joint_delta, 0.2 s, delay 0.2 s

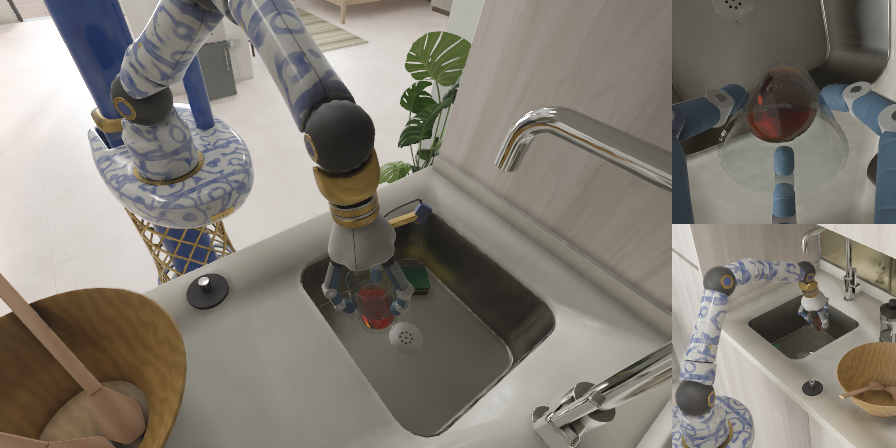R joints -31 41 -37 80 34 51 38, 661 85 277, 28 6 -96, 59 -79 12, 61, tips 0 -39 146, 33 19 146, -33 19 146. Torso joints 532. Camera 820 -145 710, -51 47 -72, 66 75 3

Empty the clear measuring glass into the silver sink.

R492504591546560314386485t500514496i483490494m516490495
